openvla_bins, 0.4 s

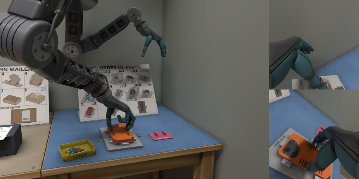R -62 152 855, -1 98 20, 96 -5 29, 55, tips 15 13 124, 24 82 125, 6 84 125, -10 40 66. L 99 -181 1092, -1 98 20, -95 5 -30, 96, tips 15 12 123, 21 -106 124, 4 -106 125, -13 -107 122. Base. Camera 368, 1 -98 -20

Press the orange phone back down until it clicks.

128 117 126 128 128 128 165 128 125 128 128 130 128 128 130 128 128 128 128 128 128 128 128 128 128 255 128 128 128 128 128 128 128 128 128 128 128 128 128 128 128
